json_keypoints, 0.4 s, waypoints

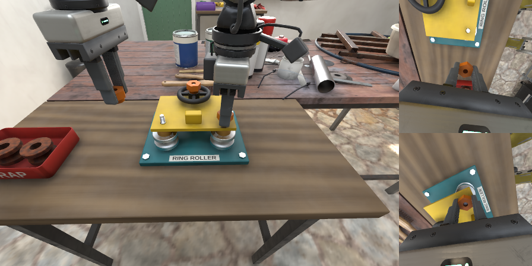R 393 -54 899, 0 0 -100, -98 19 0, 29. L 388 151 954, 0 0 -100, -99 11 0, 29. Base. Head 0 43. Camera 123 0 1100, 73 0 -68, 0 -100 0
{"right": {"points": [392.8, -53.4, 1019.0, 416.4, -58.3, 899.0, 368.7, -49.2, 899.1]}, "left": {"points": [387.7, 150.6, 1073.7, 363.8, 153.8, 953.7, 412.0, 148.3, 953.7]}, "base": [0.0, 0.0, 0.000], "head": [-0.001, 0.752]}

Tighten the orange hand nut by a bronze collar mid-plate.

{"right": {"points": [392.8, -53.3, 1019.8, 397.3, -62.0, 899.8, 387.5, -44.6, 899.8]}, "left": {"points": [387.9, 150.9, 1073.6, 378.1, 152.4, 953.6, 398.0, 150.1, 953.7]}}
